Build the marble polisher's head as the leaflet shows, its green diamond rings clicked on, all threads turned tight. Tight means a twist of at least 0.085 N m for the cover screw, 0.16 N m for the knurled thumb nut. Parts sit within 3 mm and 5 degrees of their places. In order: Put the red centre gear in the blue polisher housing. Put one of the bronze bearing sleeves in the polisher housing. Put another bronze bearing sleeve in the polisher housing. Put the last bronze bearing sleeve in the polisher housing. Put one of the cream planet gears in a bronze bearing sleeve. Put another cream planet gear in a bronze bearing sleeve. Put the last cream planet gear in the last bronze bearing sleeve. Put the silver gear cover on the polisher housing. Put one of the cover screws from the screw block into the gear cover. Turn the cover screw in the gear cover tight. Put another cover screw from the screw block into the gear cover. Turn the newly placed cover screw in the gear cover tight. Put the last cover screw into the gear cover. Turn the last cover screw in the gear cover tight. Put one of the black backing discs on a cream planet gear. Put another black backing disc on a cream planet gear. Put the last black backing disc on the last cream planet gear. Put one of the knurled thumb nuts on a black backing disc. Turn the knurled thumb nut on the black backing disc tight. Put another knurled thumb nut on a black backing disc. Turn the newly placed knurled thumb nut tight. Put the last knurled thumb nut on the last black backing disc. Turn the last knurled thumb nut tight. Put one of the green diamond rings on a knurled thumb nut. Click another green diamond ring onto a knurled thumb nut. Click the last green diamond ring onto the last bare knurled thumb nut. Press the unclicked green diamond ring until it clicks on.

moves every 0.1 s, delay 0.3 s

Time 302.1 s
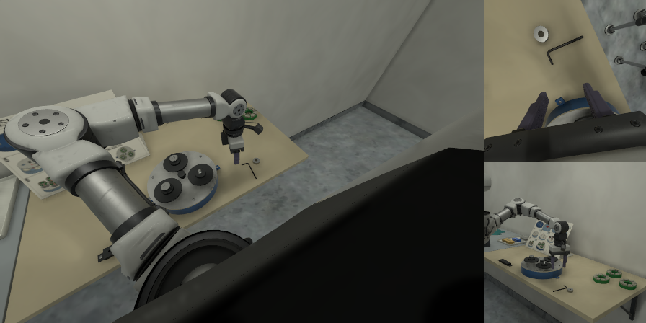C552 R494624355500600499529499404060e424547301

R527515514500474500500
R516512509501484500500
R508509504501492500500
R502505501
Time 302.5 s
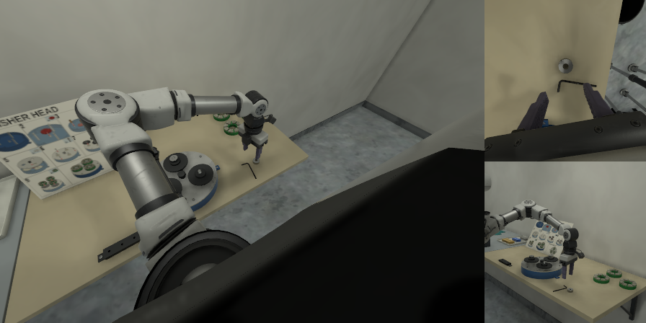C552 R511630363500600499574500433060e438549315

R501502500
hold
R500500500
R500502500
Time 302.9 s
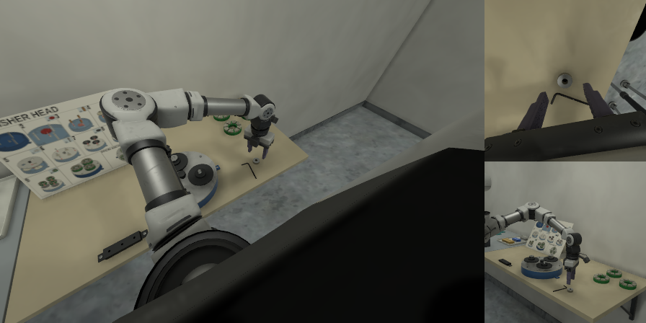C552 R516634366499600500584500445060e442551319

R500513501
R500525501
R500528500
R500524500
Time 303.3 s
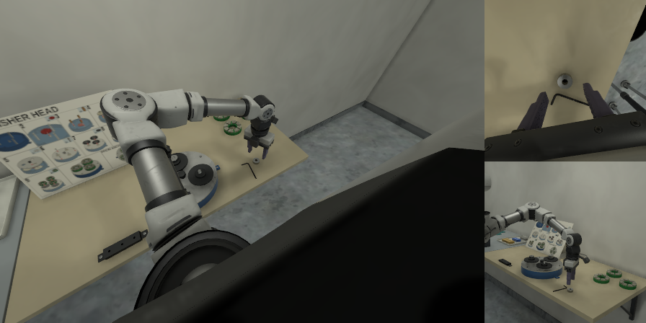C552 R516635366500600500584500445060e442551319

R500517500
R500510500
R500505500
hold
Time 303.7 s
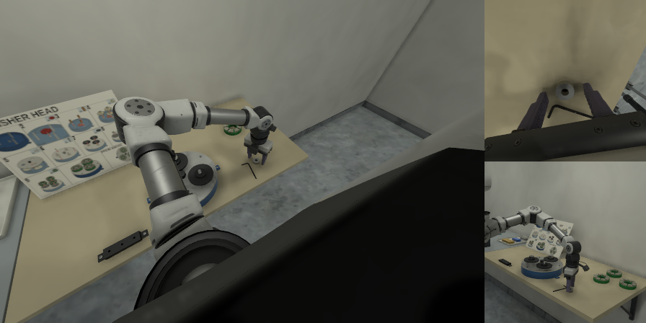C552 R516646366500600500584500445060e443556321

hold
R500499500500500500460
R500500500500500500460
R500500500500500500460
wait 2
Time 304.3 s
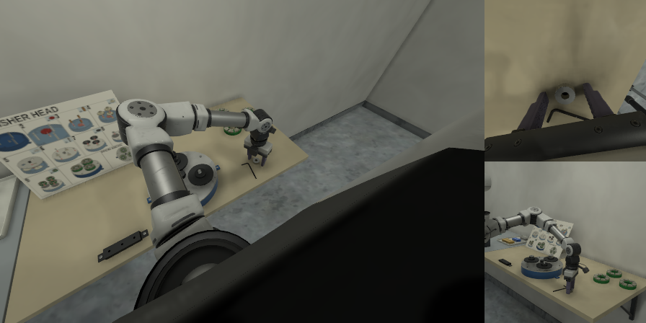C552 R516648366500600500584500445060e443558322

R500500500500500500460
R500500500500500500468
hold
hold
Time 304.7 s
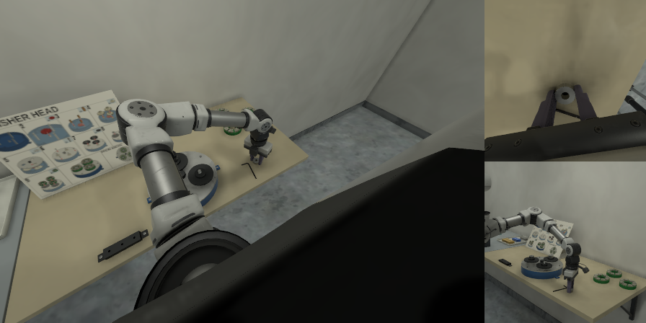C552 R516648366500600500584500445031e443558322

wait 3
R498483499500497500500
R493466497500491500500
R484462492500479500500
R475468487499467500500
R470476486499461500500e473487474
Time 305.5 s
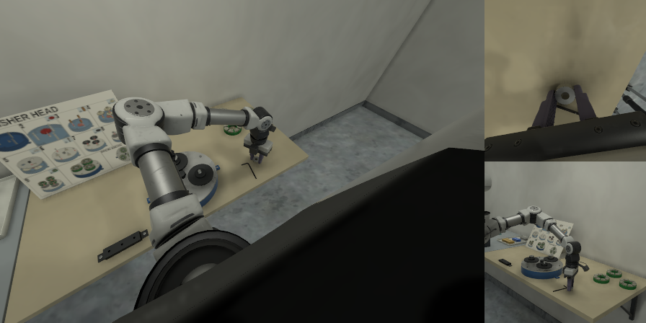C552 R515643366500600500585500448031e443556321

R470482486500460500500e473494474
R470487486500460500500e472504475
R470490486500460500500e474503474
R470492485500460500500e478497473
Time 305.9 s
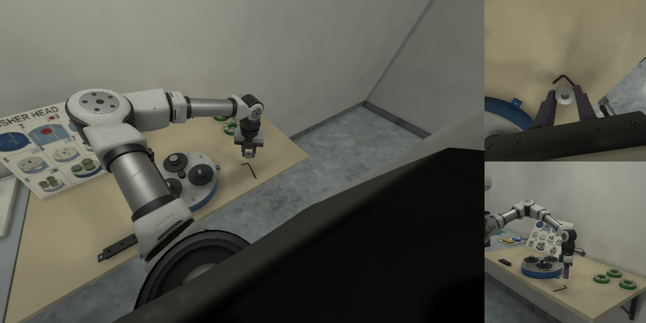C552 R505631361500600500600500493031e434547312

R470492485499460500500e478502473
R470492485499460500500e479501472
R470493486500460500500e483495471
R471493486500460500500e484494470
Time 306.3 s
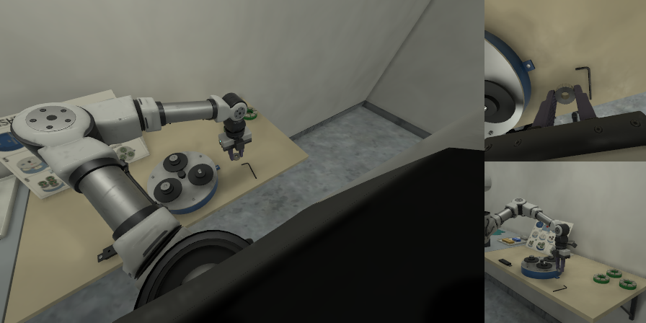C552 R492626355500600500587500550031e423547301

R470493486500460500500e482504470
R470493485499461500500e485501470
R470494485499461500500e489494469
R470495486500460500500
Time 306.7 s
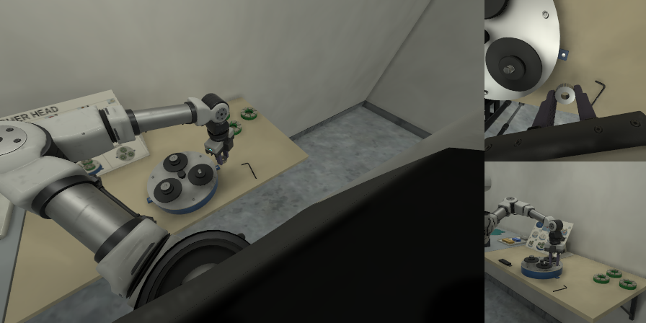C552 R479623349501600500544499590031e415546288

R471497486500461500500e491497470
R475499487499466500500e489508475
R480502490499473500500e492508481
R486504494500482501500e496503488
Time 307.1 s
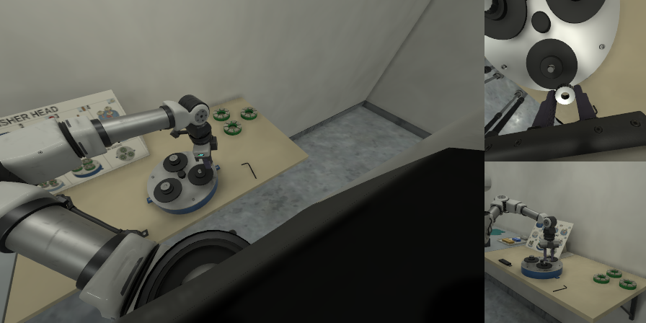C552 R466621343501600501486499599031e410545275

R492505497500490501500e498501494
R497504499500496500500e499500497
hold
hold
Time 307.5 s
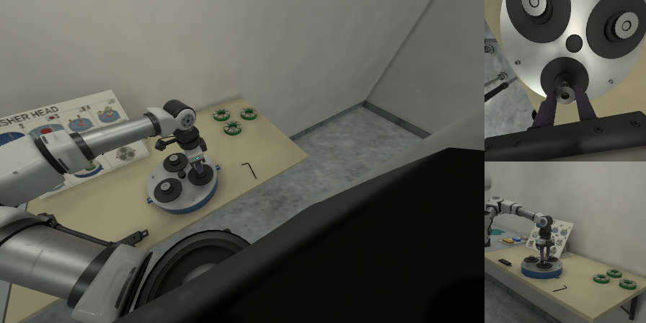C552 R458622339500600500453500588030e406547266

hold
R501502500
R501504500
R500506500
R500507500
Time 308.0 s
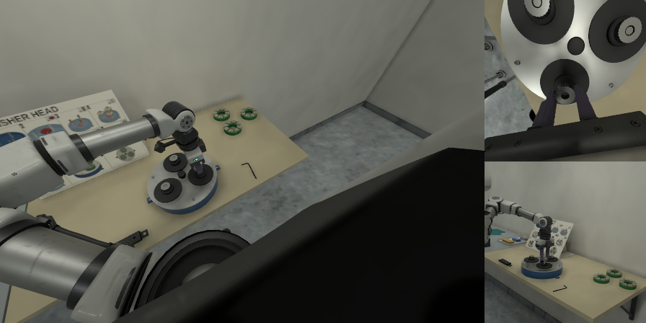C552 R458623339500600500451500587030e406547265

R500508500
R500507500
R500504500
R500501500
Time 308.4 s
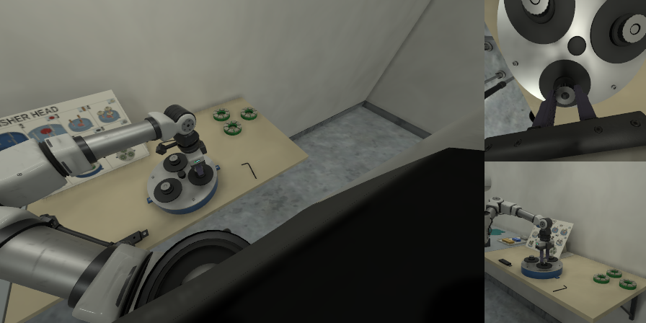C552 R458625339500600500451500587030e406548266

hold
hold
R500501500500522500500
R500501500500545500500
R500501500500555500500
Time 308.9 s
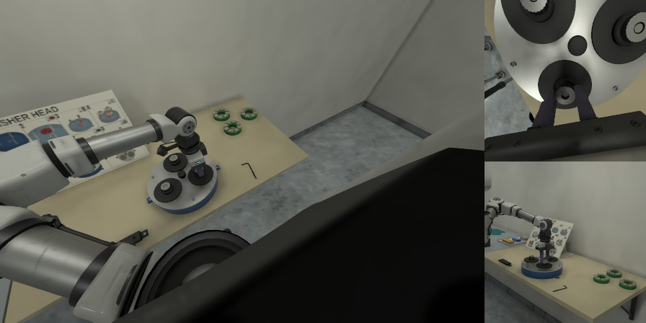C552 R458627339500600500451500587030e406549266

R500501500501556500500
R500501500501556500500e496513498
R500501500500556500500
R500501499500556500500
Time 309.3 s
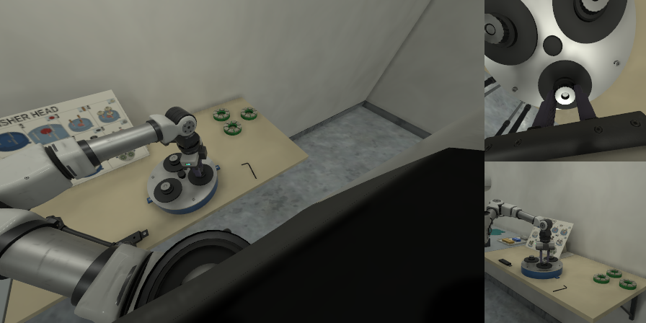C552 R458627339500600500511500599030e405551266

R500501499501556500500
R500501499501556500500e497513498
R499501499500556500500
R499501499500556500500
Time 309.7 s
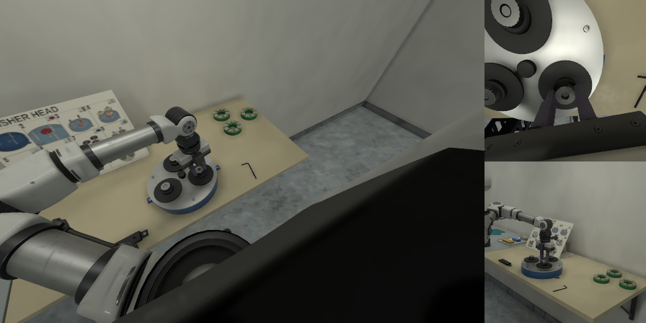C552 R458627339500600500580500560030e404556266

R499501499500556500500
R499501499500556500500
R499501500500556500500
R499501500500556501500
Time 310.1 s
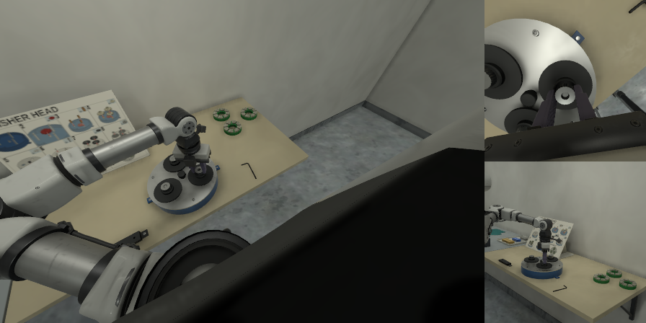C552 R458627339500600500599500483030e403560266

R499501500500555501500e499510501
R499501500500555501500
R499501500500556501500
R499501500500556501500
